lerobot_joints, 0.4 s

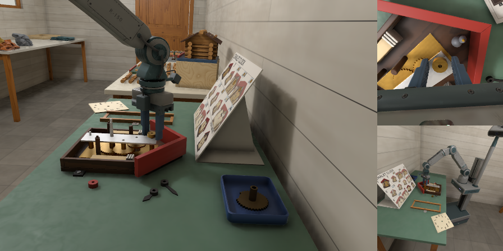R joints 6 43 12 86 -10 52 160, 644 18 890, 0 1 -100, 48 -88 0, 39. Torso joints 497. Base. Camera 414 -680 1186, 41 84 -35, 91 -42 5
{"j1.pos": 5.9, "j2.pos": 43.2, "j3.pos": 11.6, "j4.pos": 85.6, "j5.pos": -9.7, "j6.pos": 51.9, "j7.pos": 159.8, "grip.pos": 36, "t1.pos": 496.7, "forward.pos": 0.0, "left.pos": 0.0, "turn_left.pos": 0.0}

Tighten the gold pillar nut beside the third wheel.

{"j1.pos": 11.1, "j2.pos": 44.2, "j3.pos": 19.6, "j4.pos": 85.5, "j5.pos": -16.6, "j6.pos": 53.1, "j7.pos": 128.5, "grip.pos": 36, "t1.pos": 496.3, "forward.pos": 0.0, "left.pos": 0.0, "turn_left.pos": 0.0}
